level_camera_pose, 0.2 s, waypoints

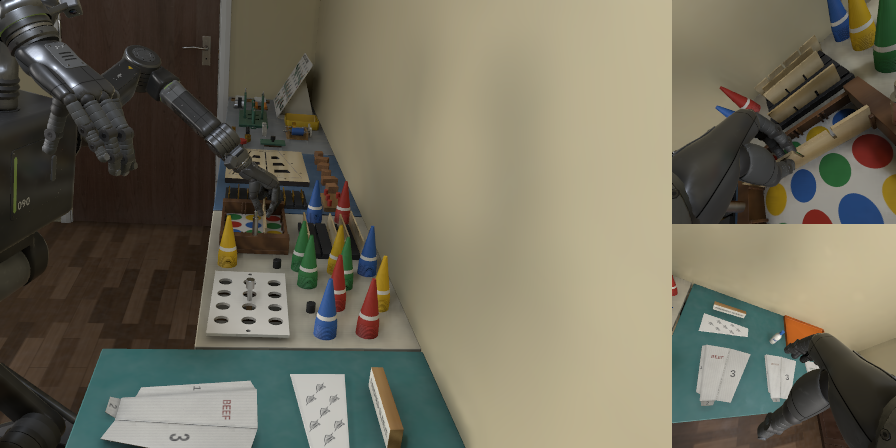R -291 245 761, 0 100 0, 95 0 -32, 96, tips 15 -12 123, 21 106 124, 4 106 125, -13 107 122, -28 104 102. L -132 620 1566, 7 100 3, -99 7 -16, 3, tips 14 -38 124, 25 -55 125, 6 -56 125, -10 -43 56, -22 -42 51. Base. Camera 680, 4 38 93, 99 -10 0
R427561440500600500595500468096t500500500i500500500m500500500r500500500l500500500 L467655642507600503401507484003t500500500i500500500m500500500r500500500l500500500 B500500500

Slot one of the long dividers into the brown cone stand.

L467655642506600503401507484010t500504500i500495500m500495500r500501501l500501501
